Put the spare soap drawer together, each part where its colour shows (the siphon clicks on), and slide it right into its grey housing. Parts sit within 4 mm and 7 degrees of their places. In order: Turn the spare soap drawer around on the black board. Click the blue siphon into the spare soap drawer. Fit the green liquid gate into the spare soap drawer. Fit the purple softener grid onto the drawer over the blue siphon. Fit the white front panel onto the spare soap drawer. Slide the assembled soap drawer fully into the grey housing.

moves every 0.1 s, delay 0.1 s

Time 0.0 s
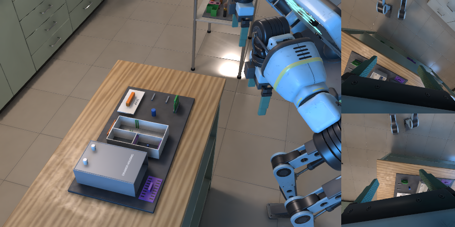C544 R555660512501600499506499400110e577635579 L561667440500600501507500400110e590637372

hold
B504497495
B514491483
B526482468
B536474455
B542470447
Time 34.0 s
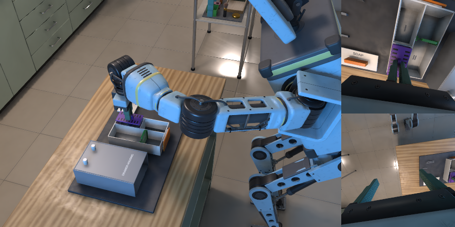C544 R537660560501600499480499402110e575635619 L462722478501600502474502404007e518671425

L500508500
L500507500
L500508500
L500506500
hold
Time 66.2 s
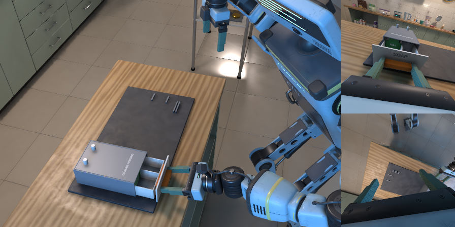C544 R534660504501600500531499405110e537635575 L492729416407527524525500597069e604690362

L474500508
L482500505
L487500503
L489500503500500500500
L493500502
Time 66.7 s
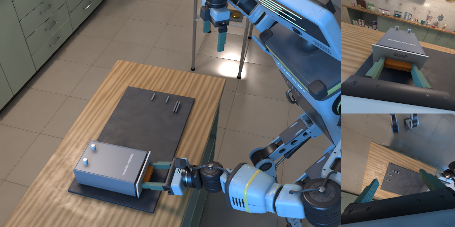C544 R534660504501600500531499405110e537635575 L478729420407527524525500597069e593690369

hold
hold
L504500499
L506500499
L501501500
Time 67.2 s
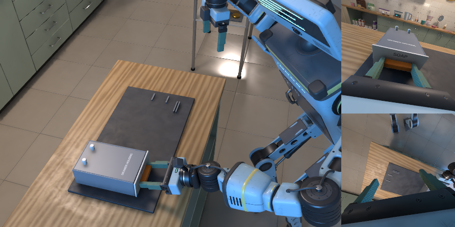C544 R533660504501600500531499405110e537635575 L478729420407527524525500597069e592690370

L495501502
L491501503
L491501503
L494500501
hold
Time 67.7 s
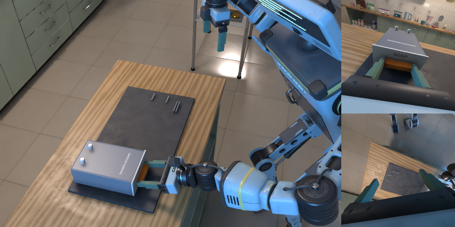C544 R534660504501600500531499405110e537635575 L475729421407527524525500597069e590691371

hold
hold
L503501499500500501500
L505501499
L501501500
L494500502
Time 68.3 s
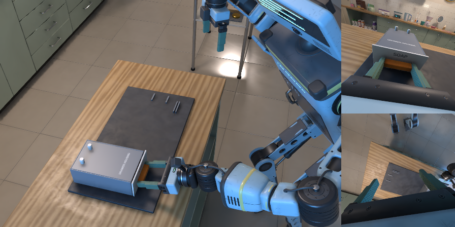C544 R533660504501600500531499405110e537635575 L475729421407526524525500597069e591692371

L490500502
L490500503
L494500502
hold
hold
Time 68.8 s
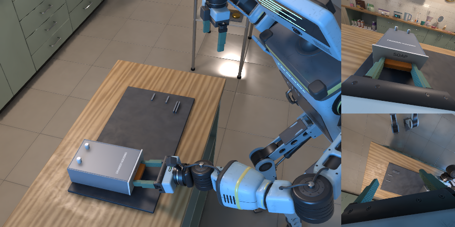C544 R534660504501600500531499405110e537635575 L472729422407526524525500597069e588691373

L499500500500500500523
hold
hold
hold
L502500499
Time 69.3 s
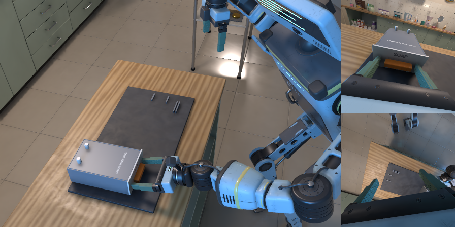C544 R534660504501600500531499405110e537635575 L472729422407526524525500597092e588691373

L510498497
L520494495
L524488493
L523482493
L518470495e514470488
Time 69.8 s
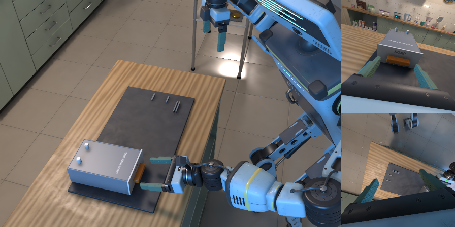C544 R534660504501600500531499405110e537635575 L479726420407526524525500597092e593689369

L511460497
L507462498
L505472498
L503485499
hold
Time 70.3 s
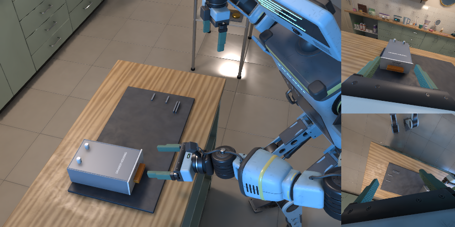C544 R534660504501600500531499405110e537635575 L486709418407526524525500597092e599673365

hold
hold
hold
hold
hold
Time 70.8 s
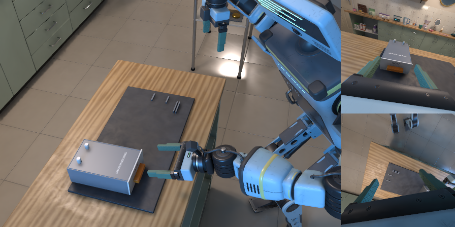C544 R534660504501600500531499405110e537635575 L486708418407526524525500597092e599672364

hold
hold
hold
hold
hold
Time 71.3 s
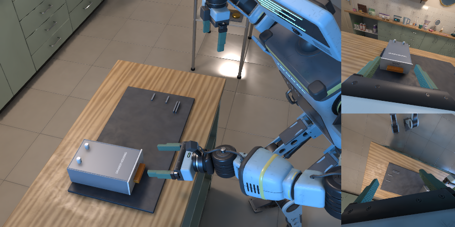C544 R533660504501600500531499405110e537635575 L486708418407526524525500597092e599672364

done
